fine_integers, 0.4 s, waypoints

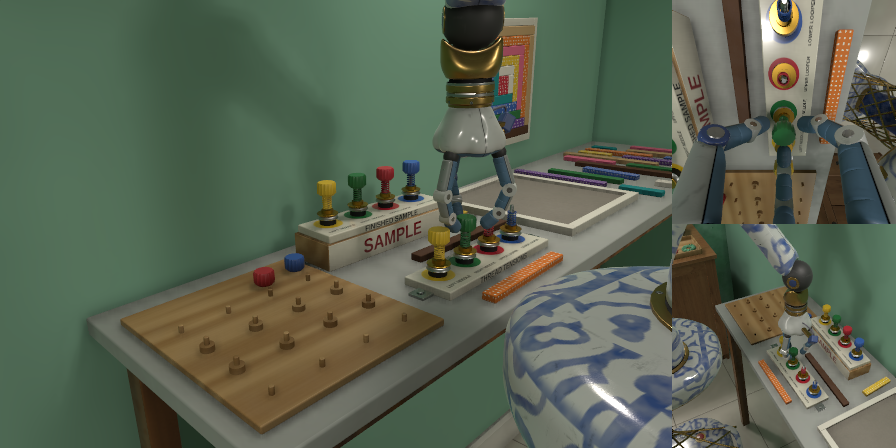R 432 -63 76, -1 0 -100, -94 33 0, 37, tips 0 -27 146, 22 13 146, -23 13 146. Base. Camera -80 468 314, 80 -51 -32, -54 -84 -4
43243,-6258,7618,18179,-25562,-36,3690,0,-2679,14646,2249,1301,14643,-2301,1330,14633,0,0,0

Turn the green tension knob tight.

43275,-6158,7893,25610,-18091,-2,3726,0,-2684,14582,2263,1336,14619,-2268,1291,14620,-5,-7,-1
